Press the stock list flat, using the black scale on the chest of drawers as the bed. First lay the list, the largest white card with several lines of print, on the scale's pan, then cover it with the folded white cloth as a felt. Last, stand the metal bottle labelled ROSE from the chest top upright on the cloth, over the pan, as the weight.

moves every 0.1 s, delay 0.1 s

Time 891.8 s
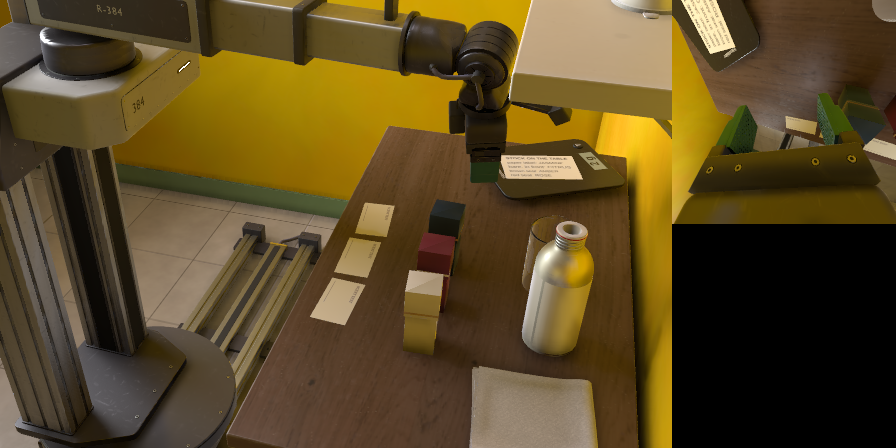C534 R552633486514594530495531405075e522587482

R476502449493503497500
R481502446493503497500
R486502445493503497500
R491501443493503497500
R497501443493504497500
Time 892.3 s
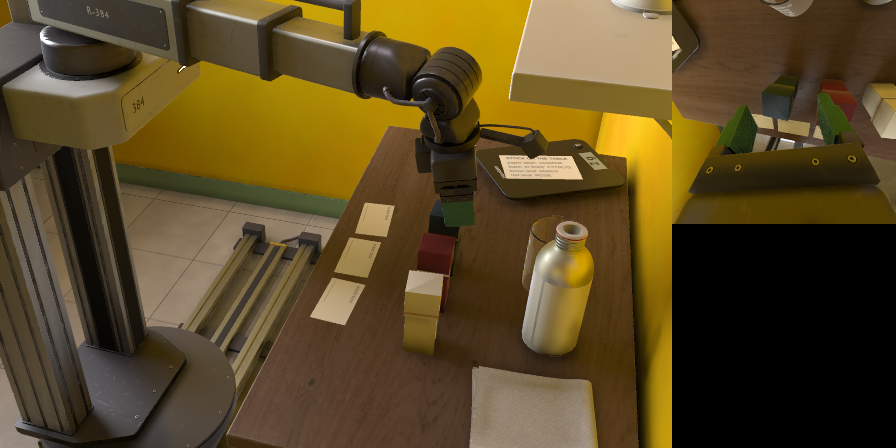C534 R542634458521596518491521403075e511587463

R502500442493504496500
R507500443493503496500
R511499443493503497500
R515499444493503497500
R519499444493503497500
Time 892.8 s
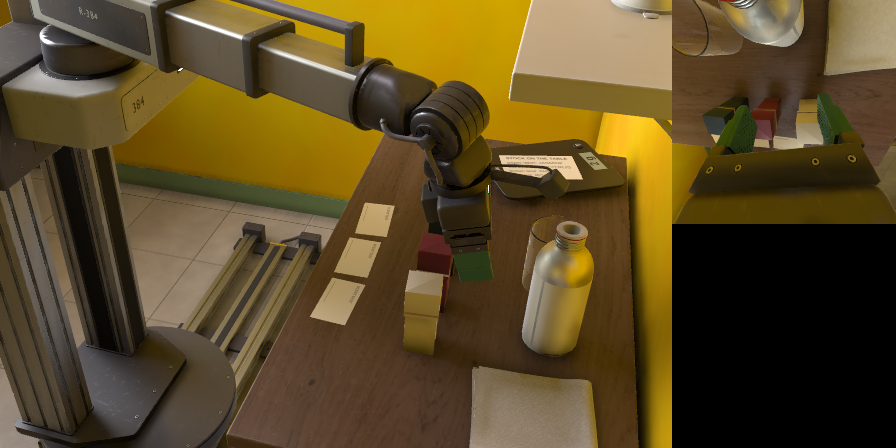C534 R546634428528596506486510401075e514587442

R522499446494503497500
R525499447495503497500
R527499450495503497500
R525499458495502497500
R519499469496502497500
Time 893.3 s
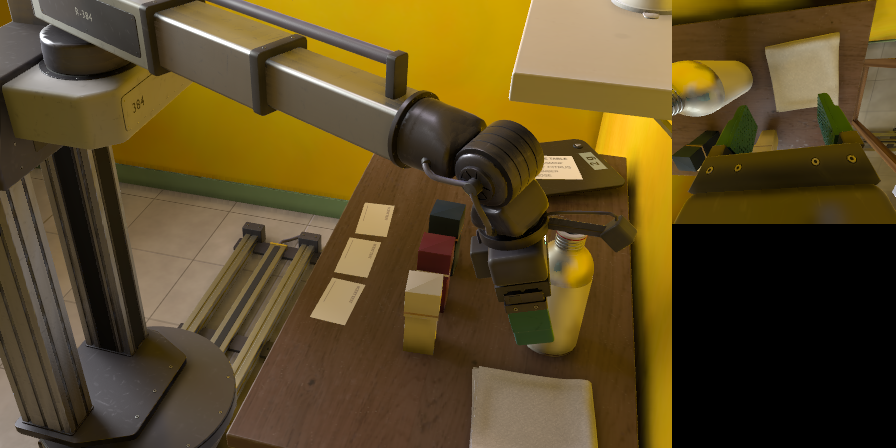C534 R559633402532594496482502402075e525587421

R510498483
R504499494
hold
hold
R500501500
R500504500
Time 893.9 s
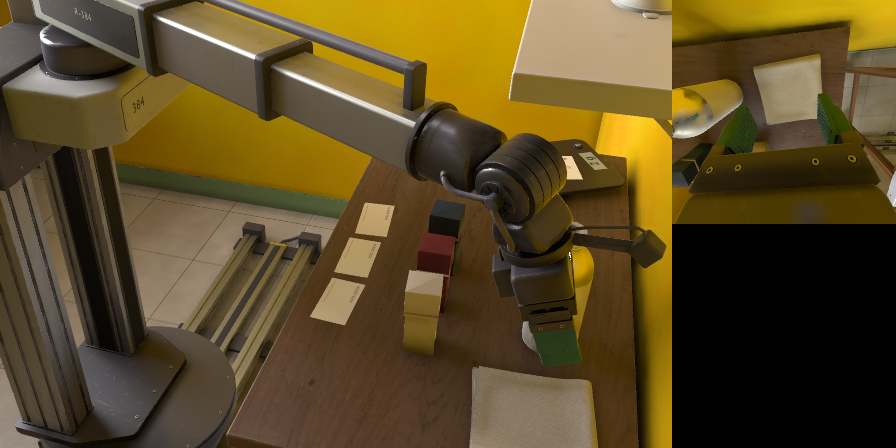C534 R561633398534594494481500402075e527587418

R500511500e501510500
R501518500e501518500
R501525500e502522500
R500530500e503523500
R500530500e502523500
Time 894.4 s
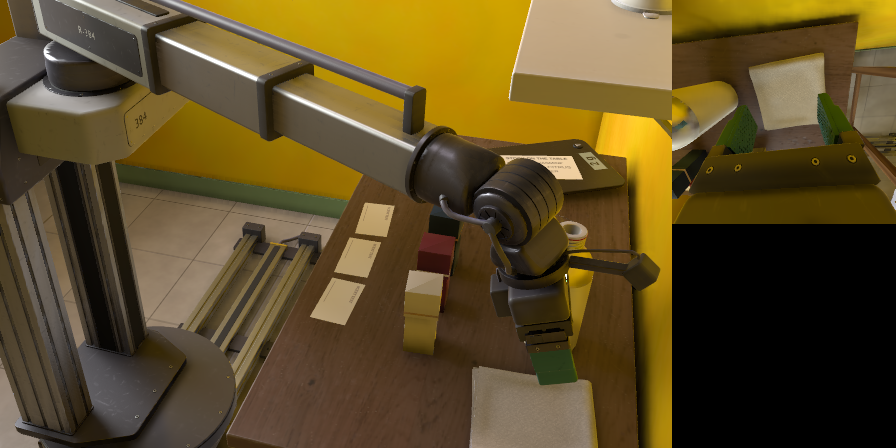C534 R561642398533594494481500402075e527597418

R500529500e501522500
R500528500e500522500
R500528500e500522500
R500528500e501522500
R500527500e500522500
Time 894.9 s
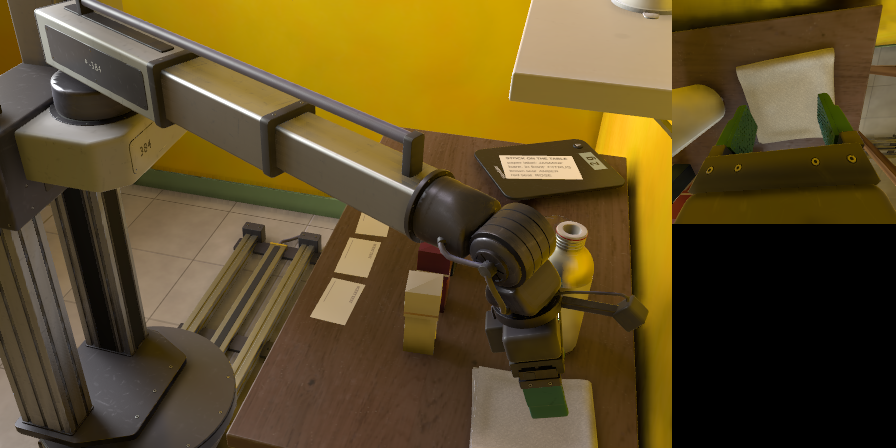C534 R561655398533594494481500402075e527609418

R500523500e498522501
R500515500e498516501
hold
hold
hold
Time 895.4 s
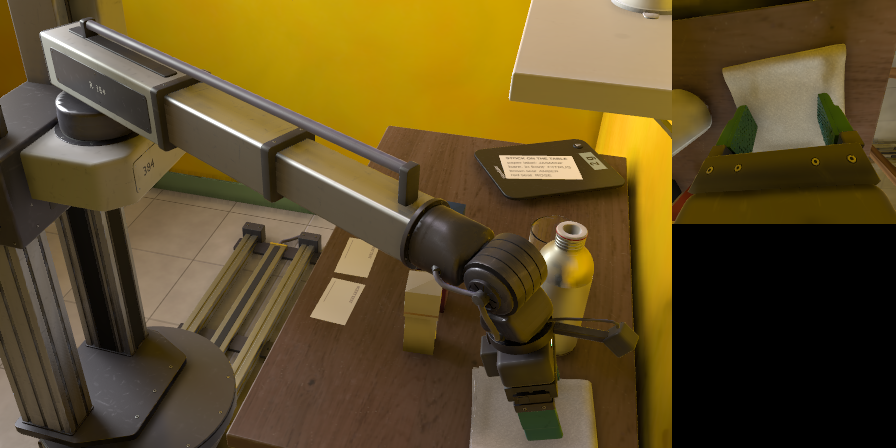C534 R561661398534594494481500402075e527616418

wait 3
R500501500
R500503500
R500504500
R500504500
R500504500
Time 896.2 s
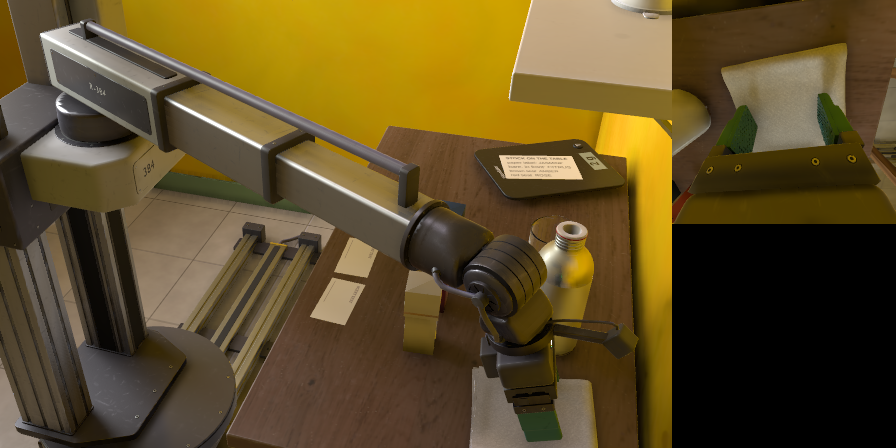C534 R561663398534594494481500402075e527617418

R500504500
R500504500
R500504500
R500503500
R500502500
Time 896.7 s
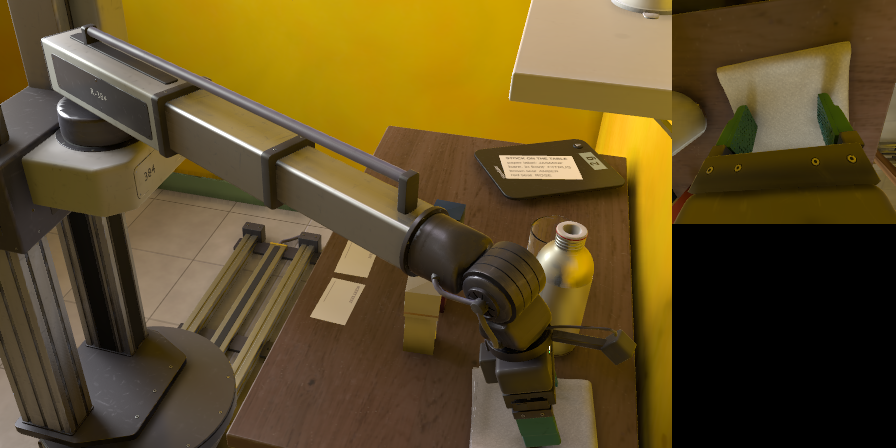C534 R561665398534594494481500402075e527619418

R500500500
hold
hold
hold
hold
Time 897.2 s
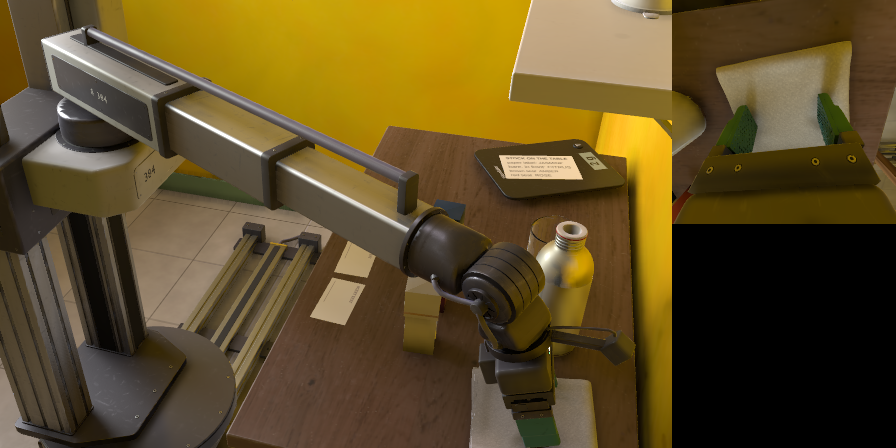C534 R561665398534594494481500402075e527619418

hold
R500501500500500501490
R500501500500500501490
R500501500500500500490
hold
R501500499500500500490
R501500499500500500490
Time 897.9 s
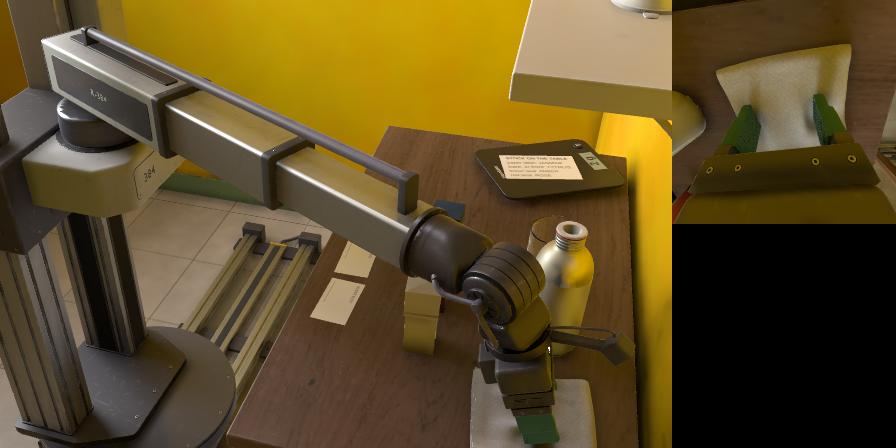C534 R561665398533594494481500402066e527619418

R501501500500500500490
R501501500500500500490
R501500499500500500490
R501500499500500500490
R501500500500500500490
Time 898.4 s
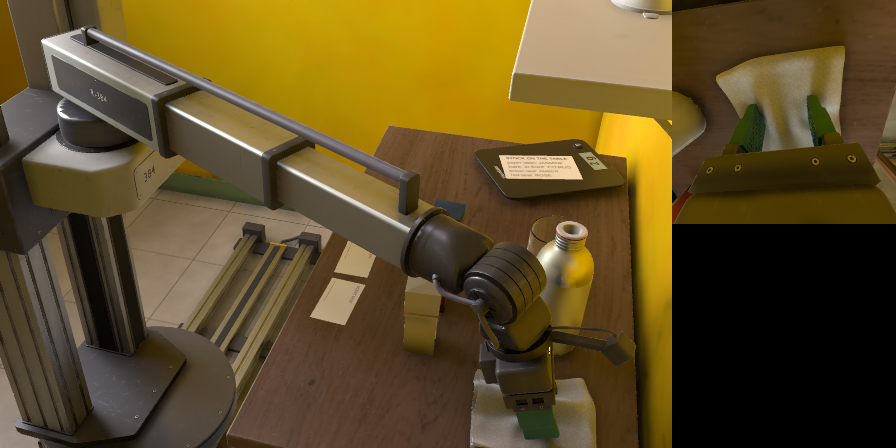C534 R561665398533594494481500402049e527619418

R500500500500500500490
R500501500500500500490
R501500499500500500490
R501500499500500500490
R501501499500500499490
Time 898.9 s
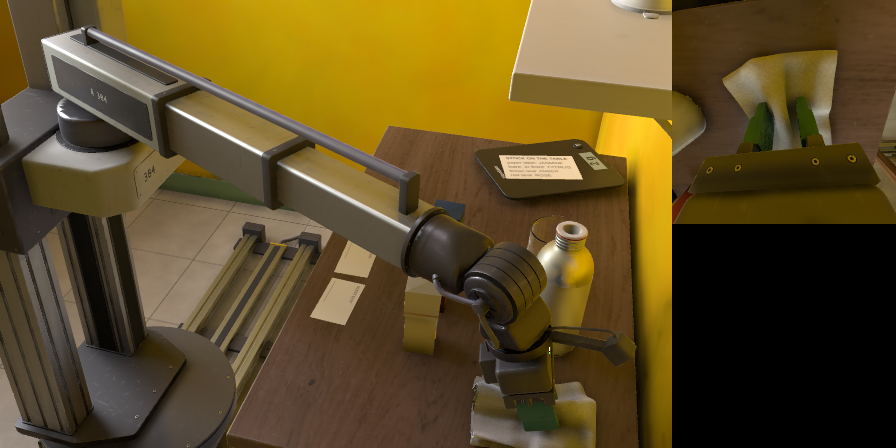C534 R561665398533594494480500402024e527619418

R500500500500500499490
R500500500500500500491
R501501500500500500492
R501500499500500500495
hold
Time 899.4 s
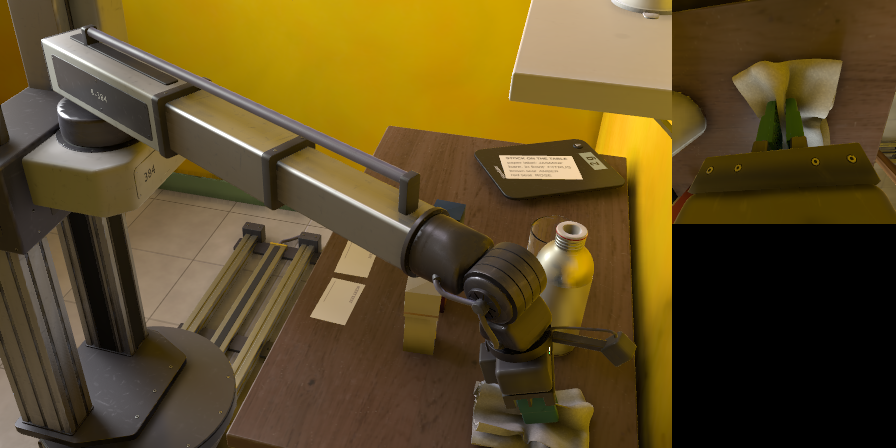C534 R561665398533594494480501402008e527619418

hold
hold
hold
R500499500
R500495500e500495501
R500489499e500489500
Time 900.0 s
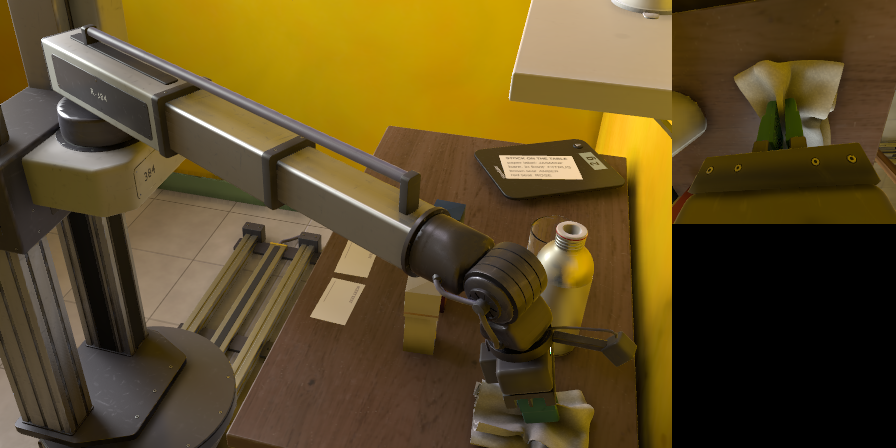C534 R561664398533594494480501402008e527618418

R500482499e500483500
R500477500e499479501
R500472500e498477501
R500470500e497477502
R500472500e498478501
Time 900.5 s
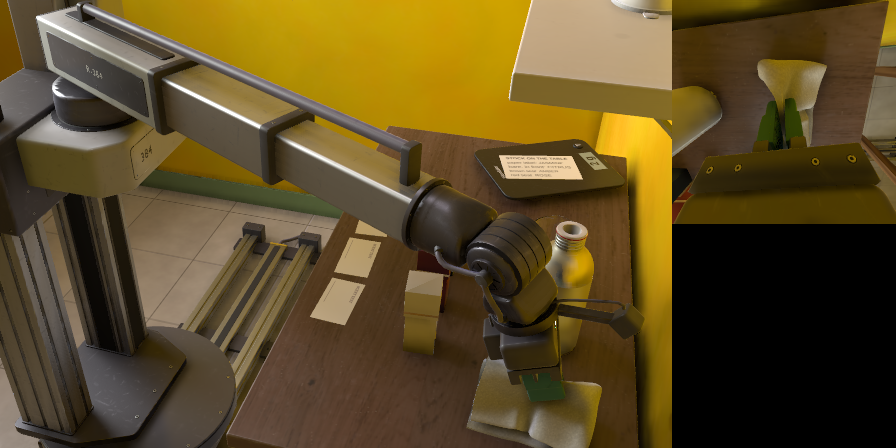C534 R561652397534594494480501402008e527607418

R500471500e499478501
R500472500e500478501
R500473500e500478501
R500472500e500478501
R500471500e499477501
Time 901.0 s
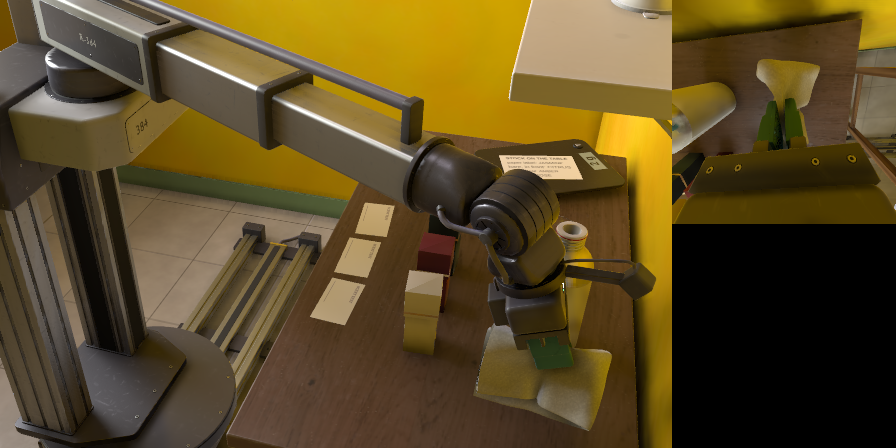C534 R561640398534594494480501402008e527594418

R500472500e499477501
R500471500e499478501
R500473500e500478501
R500472500e500478501
R500473500e500478501
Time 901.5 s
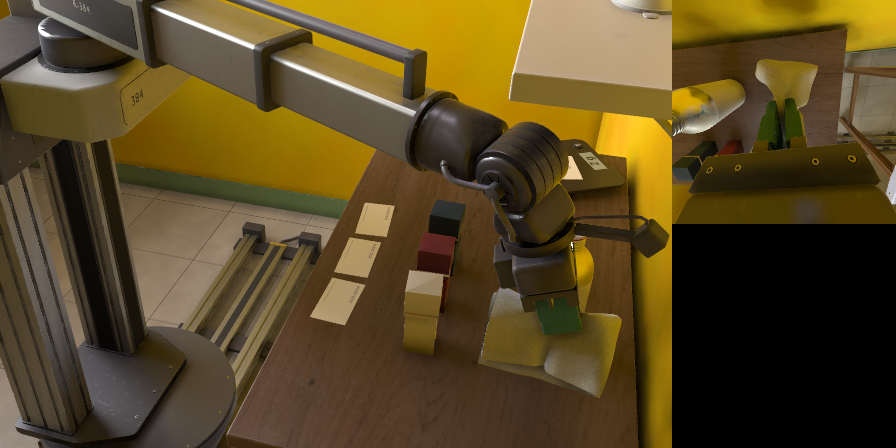C534 R561628397534594494480501402008e527582418

R500476500e501477501
R500482500e502481500
R500490500e501490500
hold
hold
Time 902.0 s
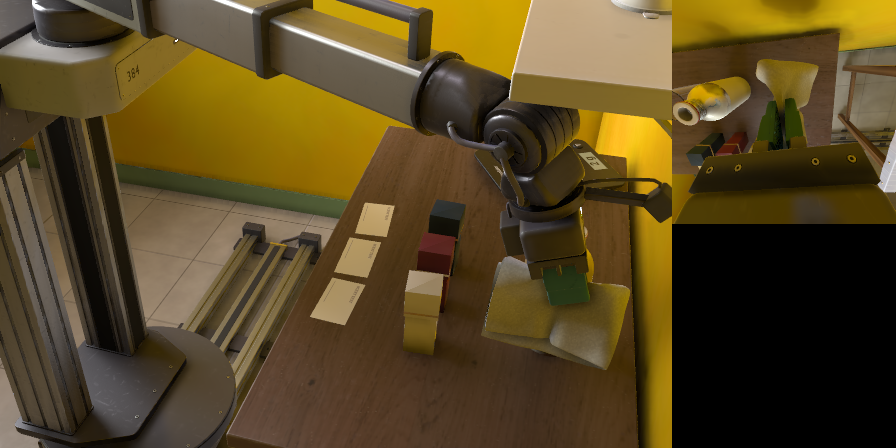C534 R561620398533594494480501402008e527574418

R494500511
R486500523500499500500
R477499536
R472500543500498500500
R472500548
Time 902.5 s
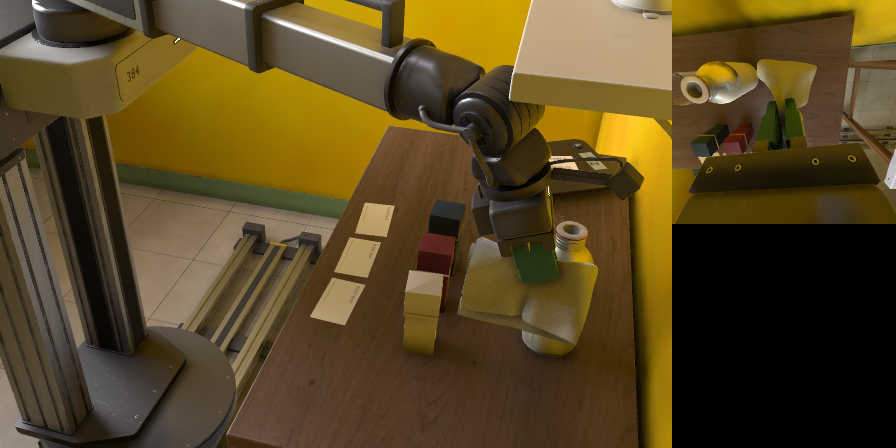C534 R553620411534594494482500402008e518574431

R474500550500498500500
R476500550
R477500551500498501500
R480500553
R483500553500498500500
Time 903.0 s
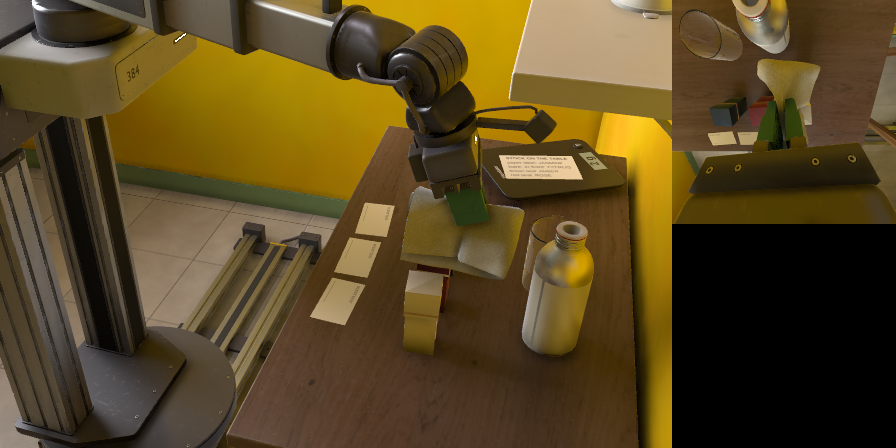C534 R540620438533594494485499401008e504574457

R487501554501498500500
R491501554501498500500
R495500555500498500500
R498500556500497500500
R503500555
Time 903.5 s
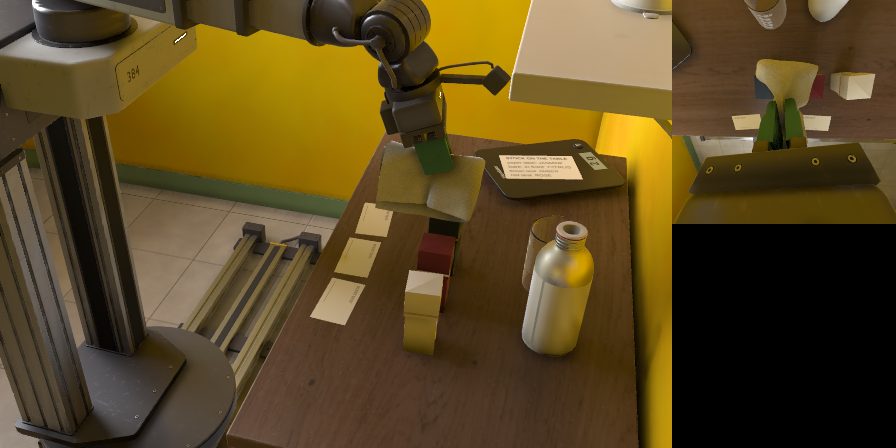C534 R535620468534594495489499401008e497574483

R507500554501498500500
R513500554501497500500
R518500553500497500500
R523500551496498500500
R526499548493498500500
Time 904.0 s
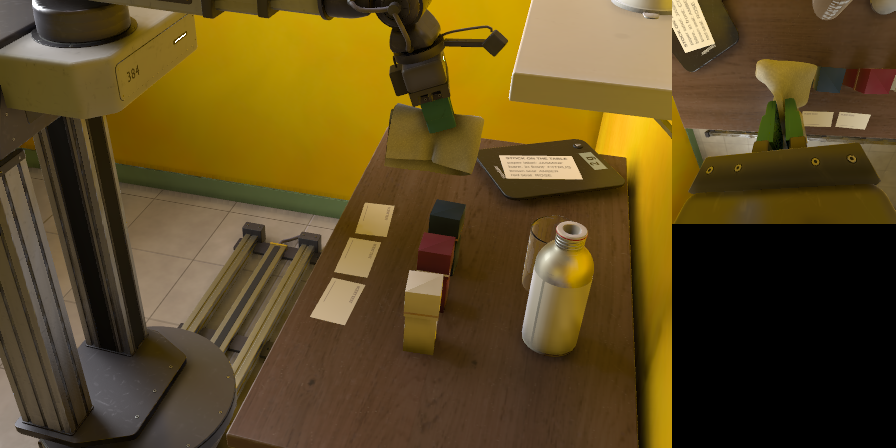C534 R542620496533594494492497400008e502574507

R529498546490498500500
R532498545489498501500
R534497542489498501500
R537496541490499500500
R539496539490499500500
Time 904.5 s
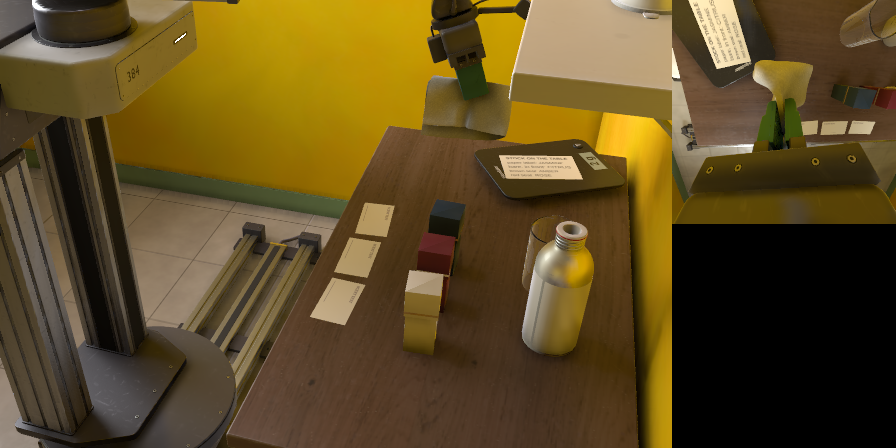C534 R559619520533592477495477403007e518574532

R541495536490498500500
R543495534490498500500
R544495533491498500500
R545495532491499500500
R544494529492499500500
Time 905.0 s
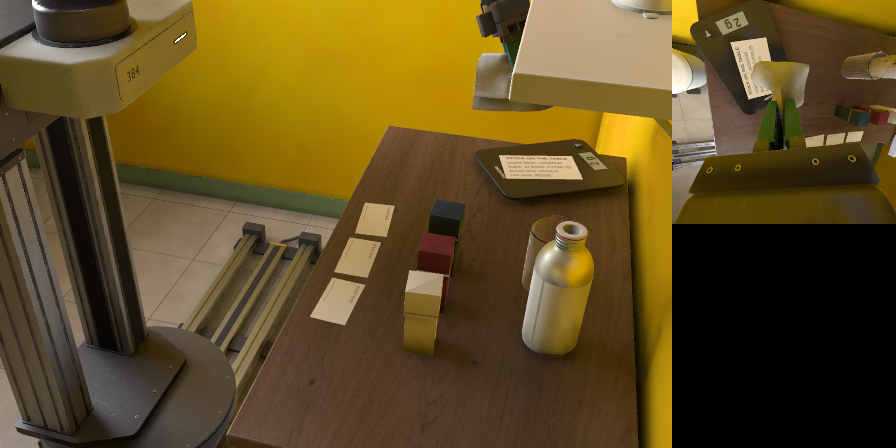C534 R582616538533586462498460408006e541574554

R537495524493499500500
R528496518495499500500
R515497509497499500500
hold
R500500500
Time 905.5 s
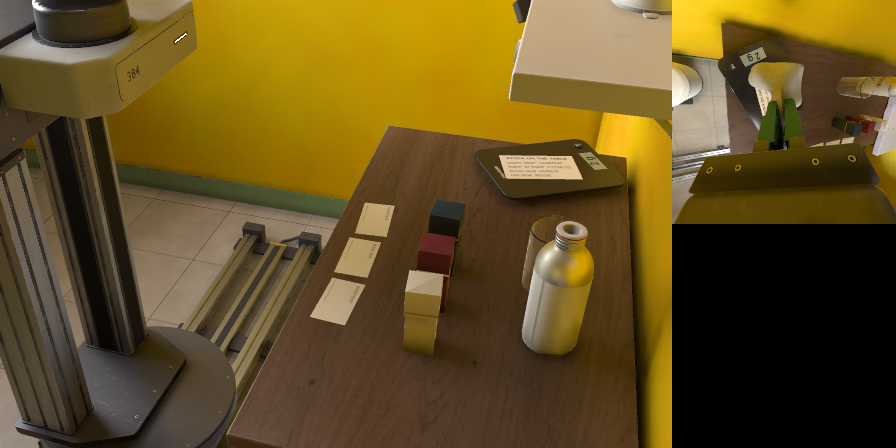C534 R594615546533583455499453412006e553574564

hold
R500500500
hold
R500501500
R500506500e501506500
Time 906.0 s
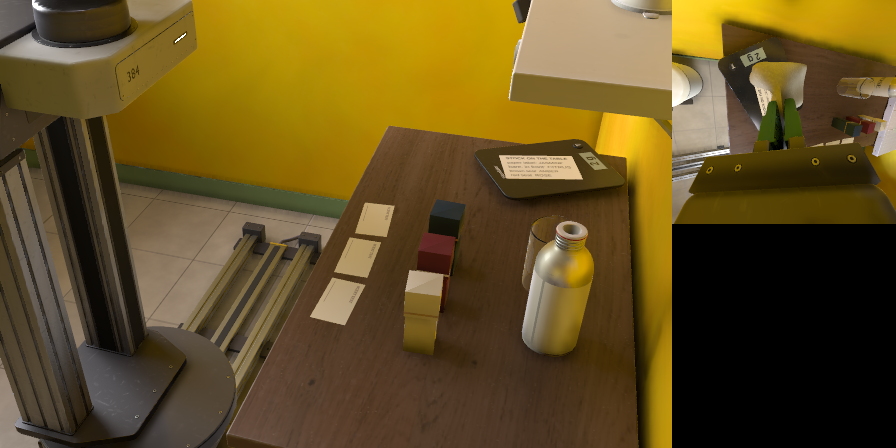C534 R594615546534583455499453412006e553574564

R500512500e500512500
R500519500e501518500
R500525500e501522499
R500529500e502523498
R500529500e502523499
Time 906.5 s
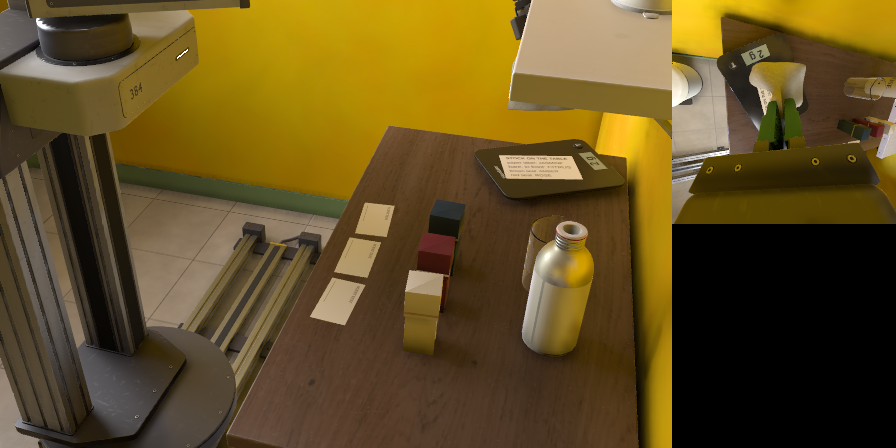C534 R594625546533584456499454411006e553584563

R500528500e502523499
R500527500e501523500
R500527500e501522500
R500527500e501522500
R500527500e501522500
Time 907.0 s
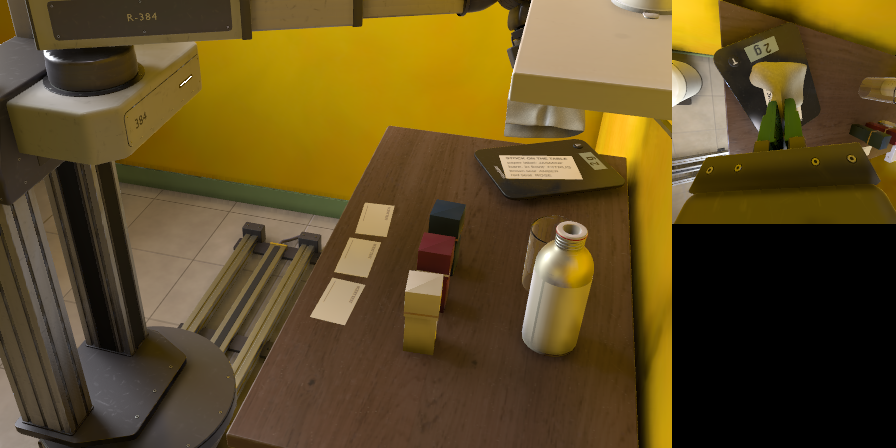C534 R594637546533584456499454411006e553596563

R500527500e501522500
R500527500e501522500
R500527500e501522500
R500527500e501523500
R500523500e500522501
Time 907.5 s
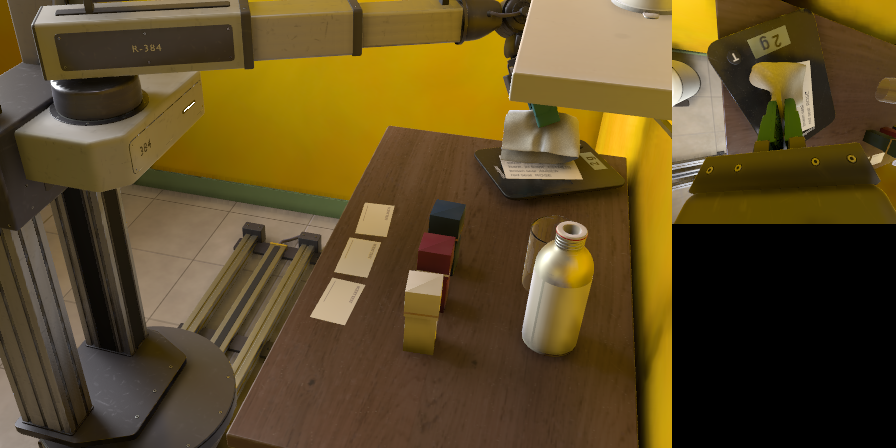C534 R594650546533584456499454411006e553609563

R500517500e499519502
R500509501e500510502
hold
R500499500
hold
